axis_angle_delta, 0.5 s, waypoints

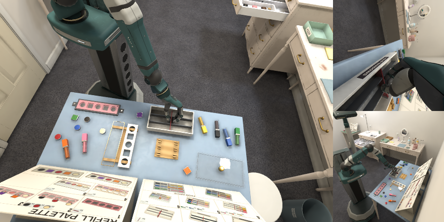R 228 623 835, 54 19 -82, -45 89 -9, 13, tips 15 33 124, 21 63 126, 4 60 125. Base. Camera 597 701 1599, -46 -14 -88, -43 90 9

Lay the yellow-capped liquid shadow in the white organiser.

position: -2.6 4.1 4.0; rotation: 0.09 0.99 -0.12 2.9; gripper: 3.4; thumb: 0.0 -1.0 0.0; index: 0.0 0.9 0.0; middle: 0.0 1.1 0.0
base: 0.0 0.0 0.0
